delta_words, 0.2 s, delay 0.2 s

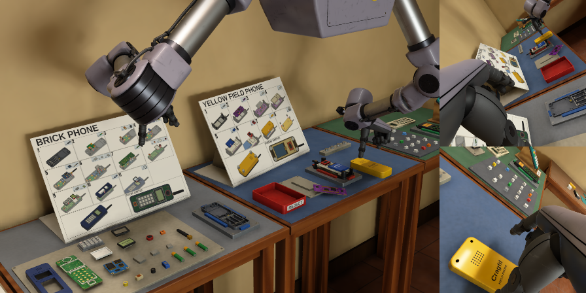R 496 693 1707, 1 100 -1, 78 0 63, 70, tips 15 -13 123, 26 102 126, 5 43 75, -11 40 66, -27 37 59. L -176 474 1341, 14 98 11, -64 17 -75, 96, tips 15 12 123, 26 -105 124, 5 -106 125, -16 -106 122, -40 -102 103. Base. Camera 767, -1 36 93, 100 3 0

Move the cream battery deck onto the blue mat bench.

R left 28 down 3 near 5 tipaway 1 cw 2 tipleft 1 close 14t500512501i499493500m500500500r500500499l500500500 Lt500500500m500500500
